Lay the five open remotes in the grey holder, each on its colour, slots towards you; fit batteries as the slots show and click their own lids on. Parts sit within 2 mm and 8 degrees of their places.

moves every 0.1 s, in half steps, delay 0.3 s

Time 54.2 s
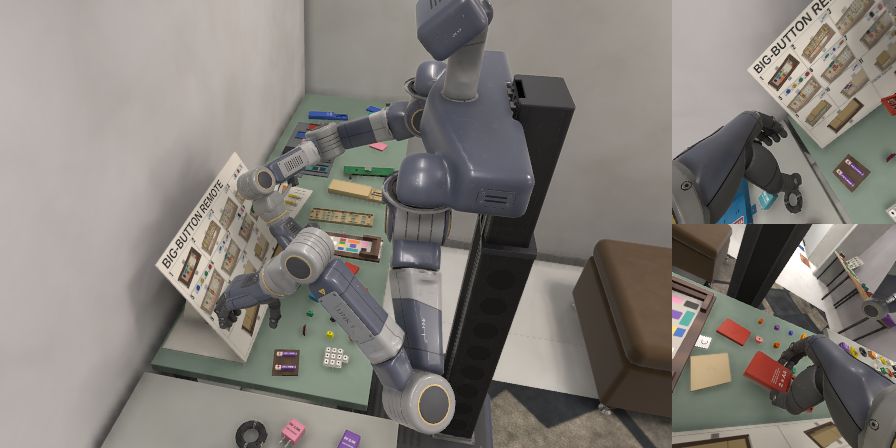C538 R491700471500600499580500440036t515521624i524572626m506572625r490543556l478542551e513657548 L472670401500600500596500472060t515491624i521416626m504416625r488415622l472413609e552671361

R530512578500536498500e561518560
R530510582502538498500e569516553
R528508581502538500500e570514545
R524506581502536500500e567510537
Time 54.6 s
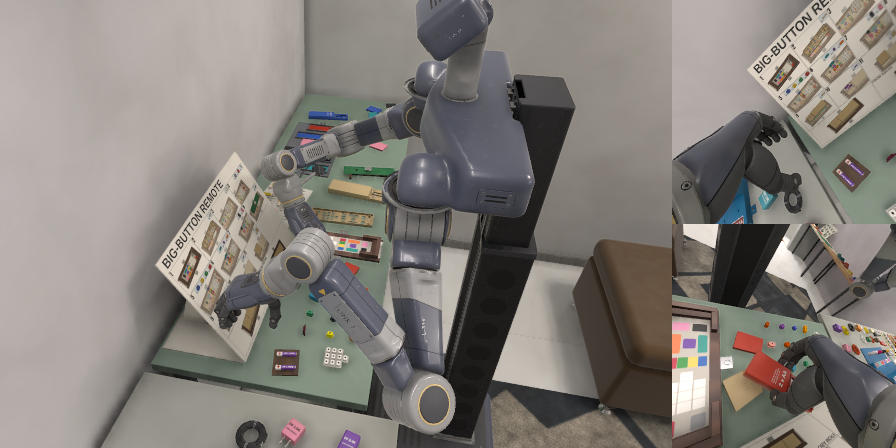C538 R498702489500600499557500418036t515521624i524572626m506572625r490543556l478542551e529664564 L472670401500600500596500472060t515491624i521416626m504416625r488415622l472413609e552671360

R518502582502536498500e560504530
R514496579500536498500e551498524
R508494576500536498500
R504494576502538498500
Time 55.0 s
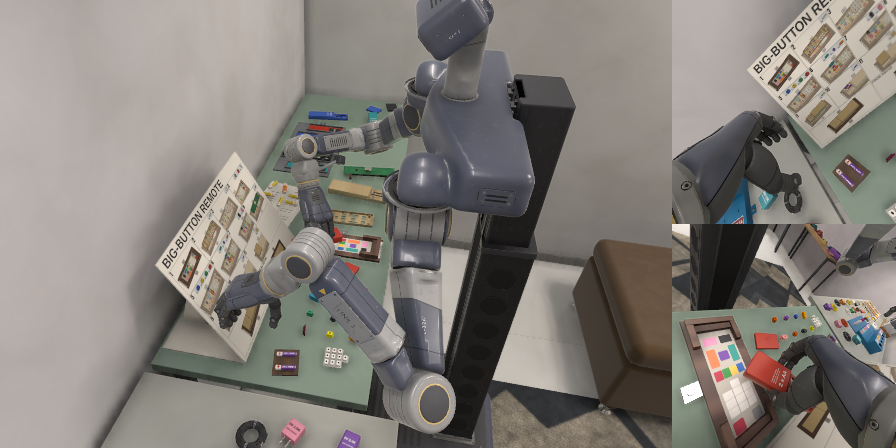C538 R502702504499600500535500406036t515521624i524572626m506572625r490543556l478542551e552669575 L472670402500600500596500472060t515491624i521416626m504416625r488415622l472413609e552671361

R501492573502538500500
R495490570500536500500
R492490568500536498500
R490494563502534498500e488484514
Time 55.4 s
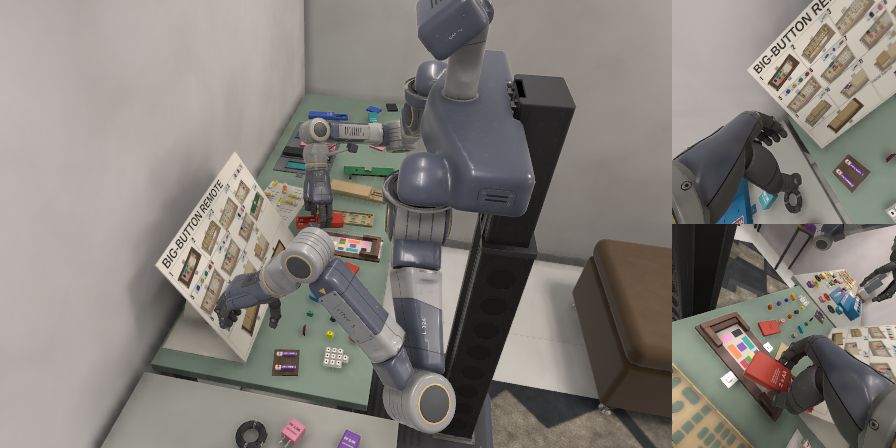C538 R501700522499600500503500400036t515521624i524572626m506572625r490543556l478542551e569670577 L472670402500600500596500472060t515491624i521416626m504416625r488415622l472413609e552671361

R491496555502528500500e479482515
R494498540500520500500
R498500526500514500500
R502502514500508500500
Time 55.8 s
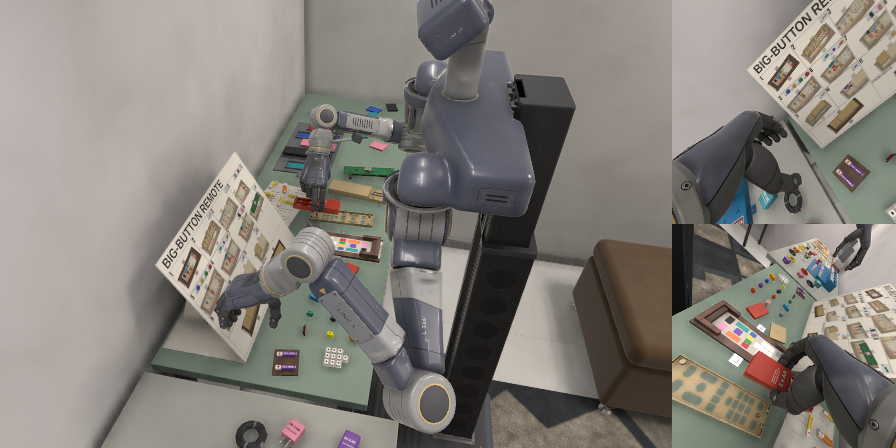C538 R499698534500600500482500402036t515521624i524572626m506572625r490543556l478542551e577669578 L472670402500600500596500472060t515491624i521416626m504416625r488415622l472413609e552671361

hold
hold
hold
hold
